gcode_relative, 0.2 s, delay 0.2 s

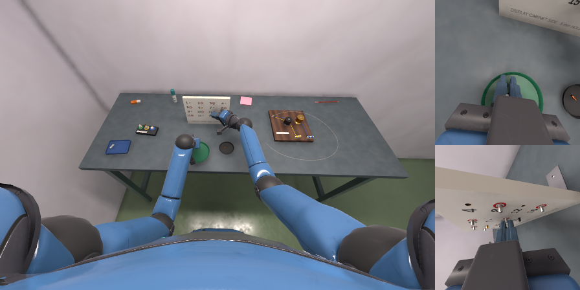R 738 41 104, 64 68 -36, 0 -47 -88, 4. L 587 150 31, 54 2 -84, 4 -100 0, 9. Camera 99 2 759, 55 2 -83, 3 -100 0

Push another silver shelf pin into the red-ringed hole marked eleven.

T1 G91 G1 X-0.2 Y-0.2 Z0.0 A0.0 B0.0 C0.0 S0.0
T2 G91 G1 X-0.3 Y-0.2 Z-0.6 A0.0 B0.0 C0.0 S9.7
